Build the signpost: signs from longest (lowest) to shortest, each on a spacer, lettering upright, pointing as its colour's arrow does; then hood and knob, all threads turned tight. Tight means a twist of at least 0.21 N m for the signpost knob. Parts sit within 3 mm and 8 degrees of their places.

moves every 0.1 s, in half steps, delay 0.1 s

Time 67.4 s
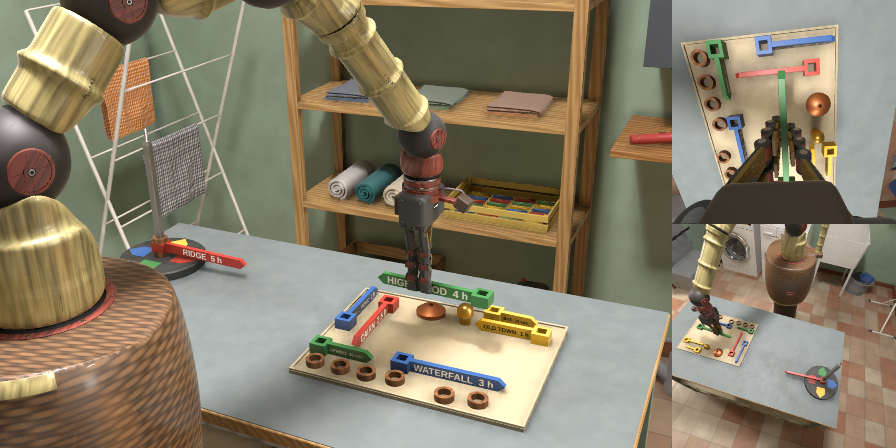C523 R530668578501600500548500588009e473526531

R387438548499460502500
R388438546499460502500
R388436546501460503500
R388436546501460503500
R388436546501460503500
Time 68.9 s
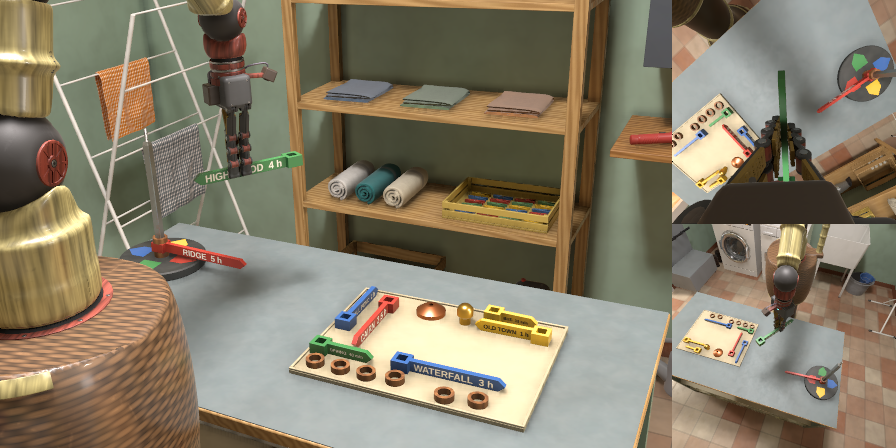C523 R445623615501600500448501586009e420491535

R388444550501460503500
R386450549501460503500
R384458548499460502500
R381470549499460502500
R383482550502462501500
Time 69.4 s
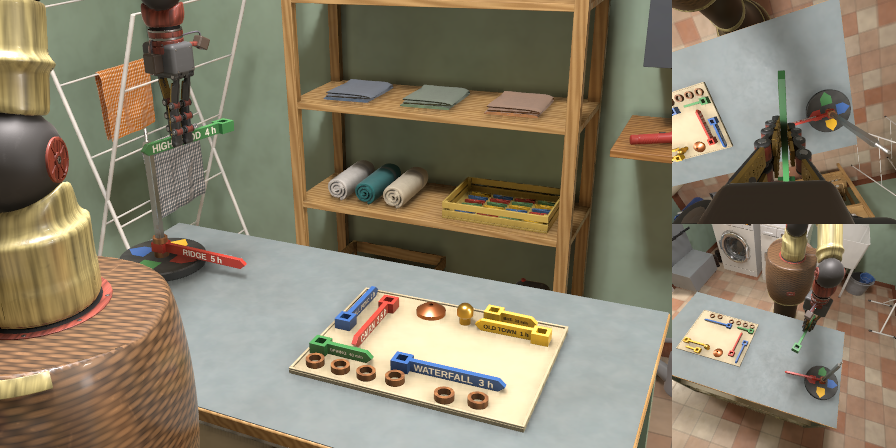C523 R415611628501600499422501562009e407489537

R392494546502466501500
R405500540501474503500
R427502530501484503500
R449504521501492503500
R468500511502496501500
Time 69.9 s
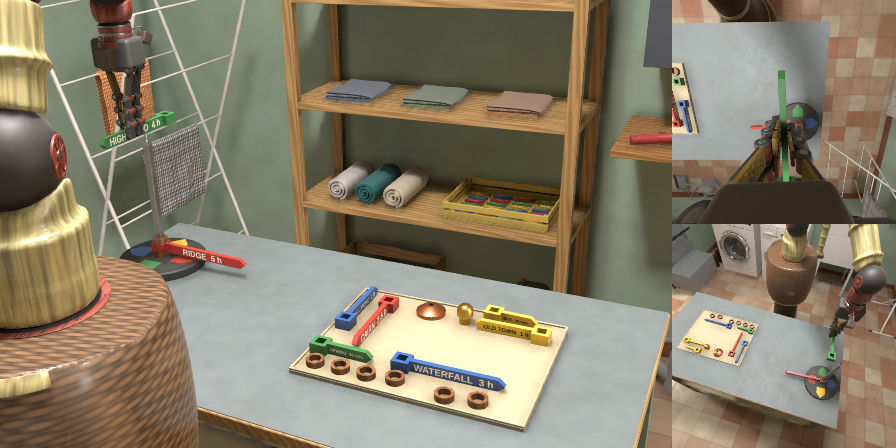C523 R391610639501600499410501543009e396493545

R484498504
R495496501
hold
hold
hold
hold
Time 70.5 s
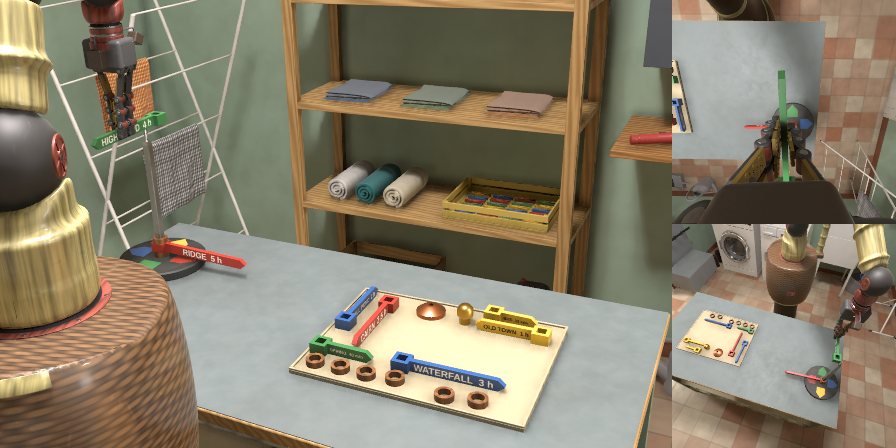C523 R387611641500600500409500542009e394495546

hold
R506496494
hold
hold
hold
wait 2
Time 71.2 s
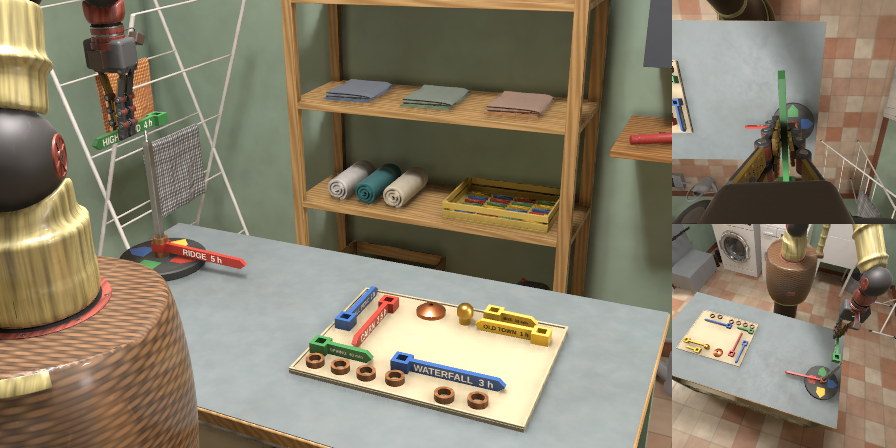C523 R388611640500600500409500542009e394494546

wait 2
R489498503
R473502510
R461510515
R462520517
R476530509502500501500
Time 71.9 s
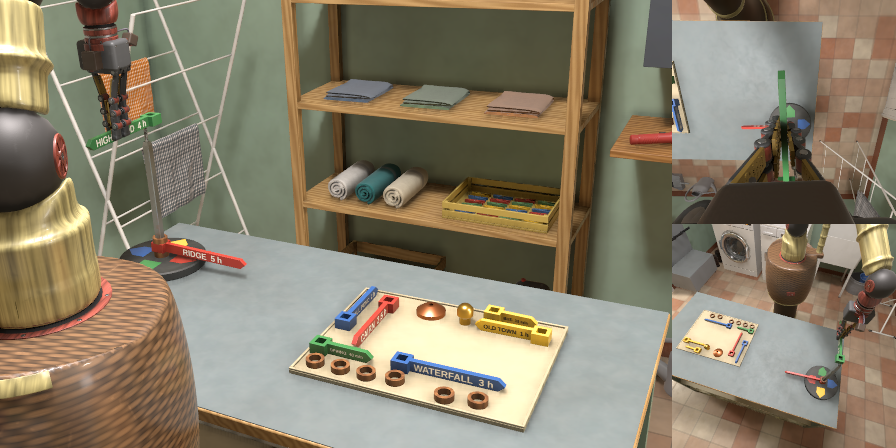C523 R383612643501600499409501542009e392496548

R492534502
R502528497
R505516496
R502506497
hold
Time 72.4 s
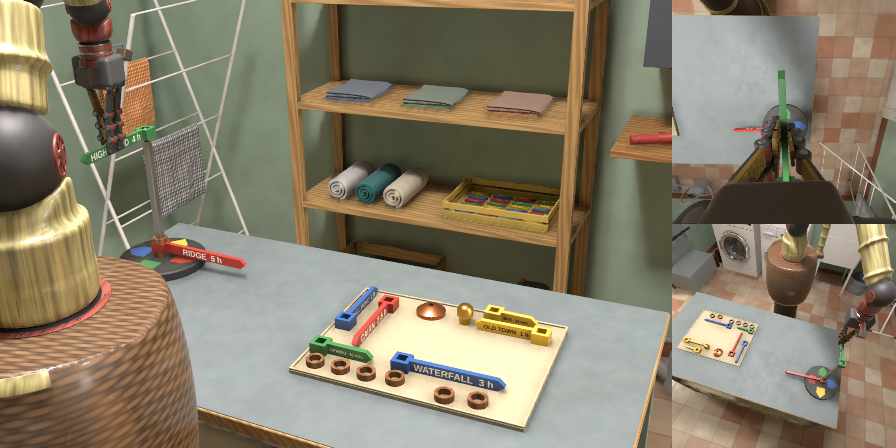C523 R380620644500600500409500542009e390500552

hold
R502496497
hold
R503500495
R502504497
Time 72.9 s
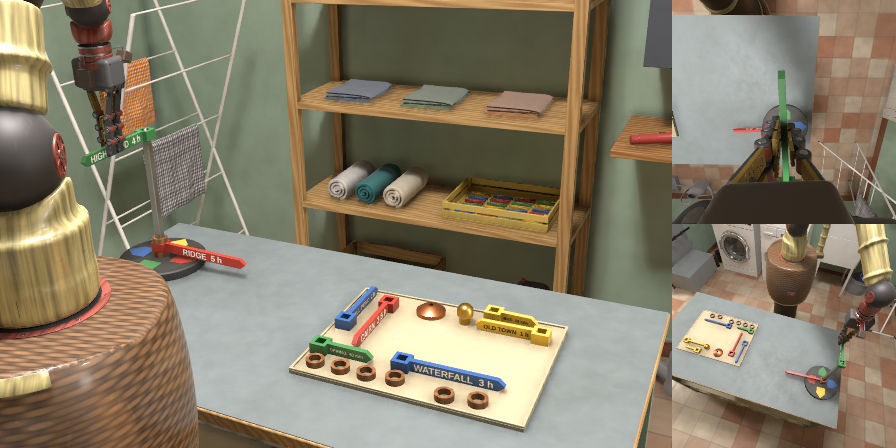C523 R379620644500600500409500542009e390500552

R502506497
R502506497
R502506497
R502506497
hold
